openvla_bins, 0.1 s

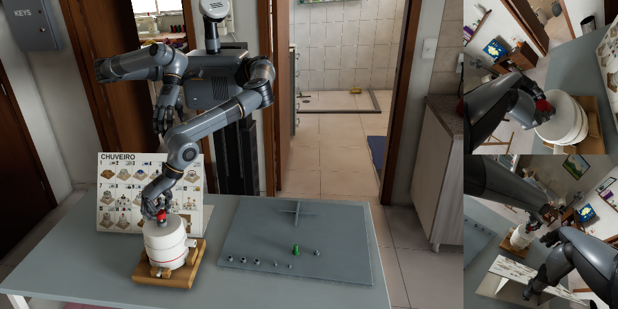R -197 -101 1230, 8 87 48, -34 48 -81, 96, tips 17 -13 122, 29 106 123, 6 107 125, -18 107 121. L -220 176 1094, 9 88 47, 91 -27 32, 24, tips 17 -26 123, 25 -66 125, 6 -66 125, -14 -43 56. Camera 1717, -8 -87 -48

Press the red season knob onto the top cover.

128 128 128 128 128 128 255 128 128 128 128 128 128 128 128 128 128 128 128 128 129 129 128 128 128 24 128 128 128 128 128 128 128 128 128 128 128 128
